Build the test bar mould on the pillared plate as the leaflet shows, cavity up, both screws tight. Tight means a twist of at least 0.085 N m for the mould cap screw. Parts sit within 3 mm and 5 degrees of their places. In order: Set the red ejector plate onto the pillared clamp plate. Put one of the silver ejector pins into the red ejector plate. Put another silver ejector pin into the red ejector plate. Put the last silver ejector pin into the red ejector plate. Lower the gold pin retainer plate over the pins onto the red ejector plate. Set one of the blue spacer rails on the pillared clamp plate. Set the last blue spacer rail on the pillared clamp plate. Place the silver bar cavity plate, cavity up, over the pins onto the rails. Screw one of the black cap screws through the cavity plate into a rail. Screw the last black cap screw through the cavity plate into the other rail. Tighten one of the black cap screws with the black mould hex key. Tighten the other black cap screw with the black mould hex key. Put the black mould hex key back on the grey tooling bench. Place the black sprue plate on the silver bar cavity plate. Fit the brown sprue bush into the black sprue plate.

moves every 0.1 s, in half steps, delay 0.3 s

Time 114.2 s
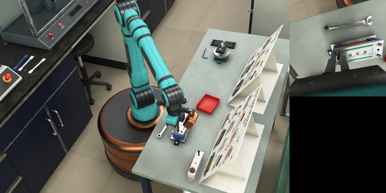C544 R500824527500600500541500591016

R499498527
R472496530
R464496518
R472496506
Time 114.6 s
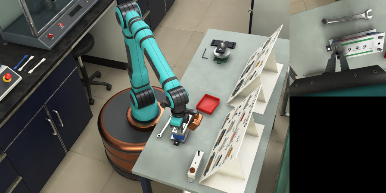C544 R505824527500600500541500591016

hold
hold
hold
hold
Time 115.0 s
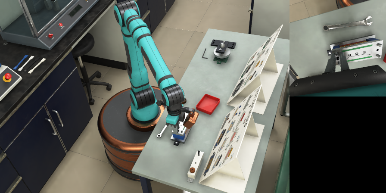C544 R500824528500600500541500591014

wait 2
R497498493
R498500486
R512500479
R532500479498500501500
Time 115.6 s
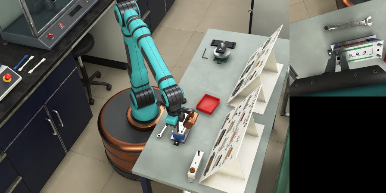C544 R500824528500600500541500591014

R538500492
R529498511
R499498527
R472496530
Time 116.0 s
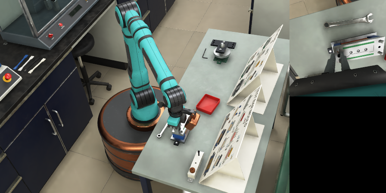C544 R504824526500600501541499591015

R461496511
R470498492
R501498478
R528500474
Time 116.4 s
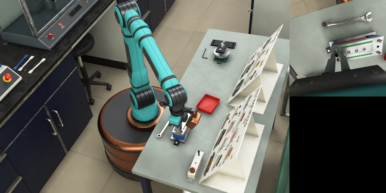C544 R502824528500600499541501591014

R538498492
R528500509
R498498525
R472496530
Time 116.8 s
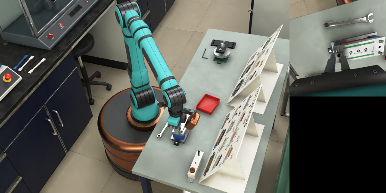C544 R504824526500600501541500591015

R462496513
R471496494
R500498476
R528498474
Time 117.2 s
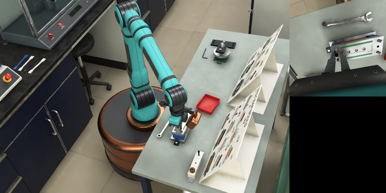C544 R502824528500600499541501591015

R535500491
R527500512
R498498525
R472496530
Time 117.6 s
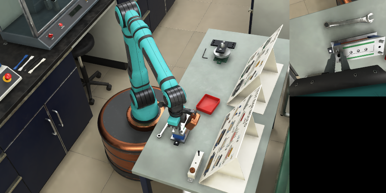C544 R504824526500600501541500591015

R461496511
R471498494
R499498478
R528500474
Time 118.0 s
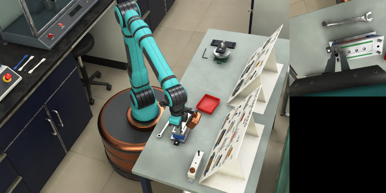C544 R502824528500600499541501591015

R537498490
R528498509
R500498524
R473496532
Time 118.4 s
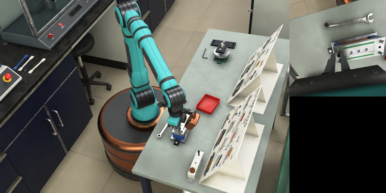C544 R504824526500600501541500591015

R464496518
R475498507
R496498495
R511498491
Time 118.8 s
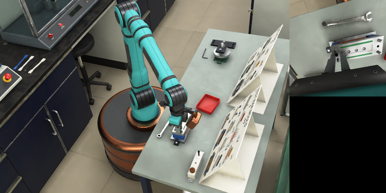C544 R502824528500600499541501591015

R516498491
hold
hold
hold
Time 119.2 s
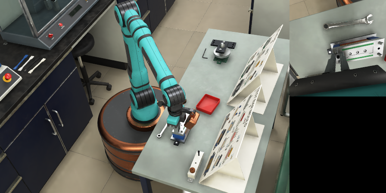C544 R502824527500600500541500591014

hold
hold
hold
hold
hold
R498498501
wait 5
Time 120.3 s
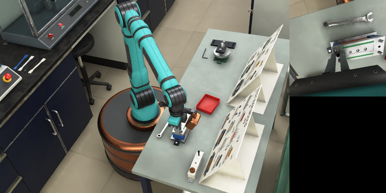C544 R503824527500600500541500591014

R499484503
R502470499500500500510
R512454483500496500500
R526446462500490500500
R549446428500480500500
R566452402500472500500
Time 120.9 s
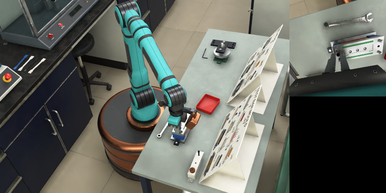C544 R503822527500600500541500591024

R577466385500466500500
R579482381500466500500
R571498394500470500500
R557510414500474500500
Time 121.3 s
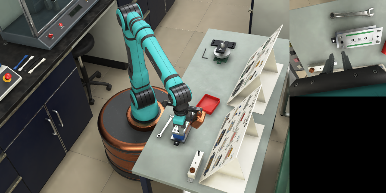C544 R511813515500600500531500595024

R538518444500482500500
R521518468
R510514487
hold
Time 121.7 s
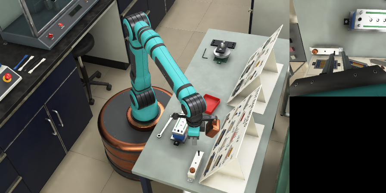C544 R522814497499600501514500599024

hold
hold
hold
hold
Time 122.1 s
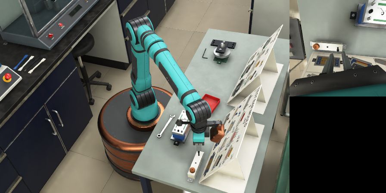C544 R524816494499600500511500599024

hold
R498504502500498498500
R498512504
R496524504
R497532506498498500500
R498536504
R498534504
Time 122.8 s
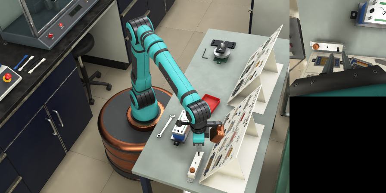C544 R524818494500600500511500599024

R500524502
R500516502
hold
hold
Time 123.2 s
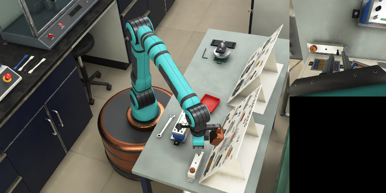C544 R524824495500600500510500600024

hold
R498498502500500498476
hold
hold
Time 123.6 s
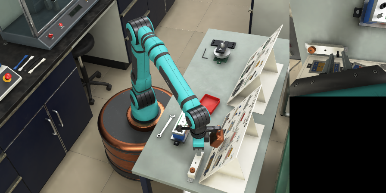C544 R524825495500600500510500600024

hold
hold
hold
R500484504
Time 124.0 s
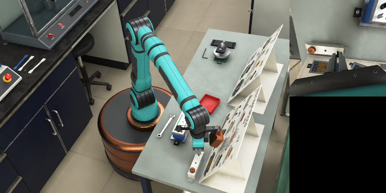C544 R523825495501600500510500600009

R500470504
R500448504
R501434506
R498428522500498500500
R495432549500494500500
R489440588500488500500
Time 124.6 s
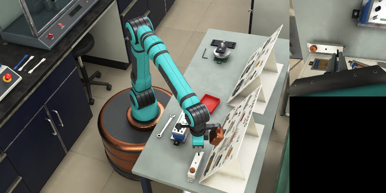C544 R524819495501600500510500600009

R484448618500484500500
R482458642500480500500
R481466653500480500500
R481476656502480500500
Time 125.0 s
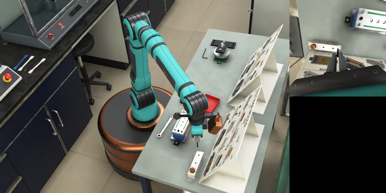C544 R522809506501600500505500600009

R480484656502480500500
R480494651502480500500
R480502641500480500500
R484514619500484500500
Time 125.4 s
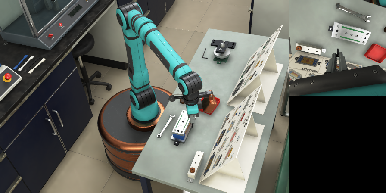C544 R519805531501600500493500600009

R488522593500486500500
R493528560
R495526532
R497518514
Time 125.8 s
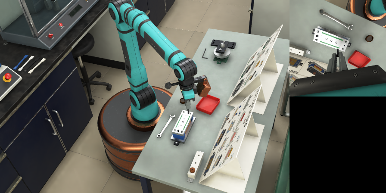C544 R516807551500600499483501599009

hold
hold
hold
hold
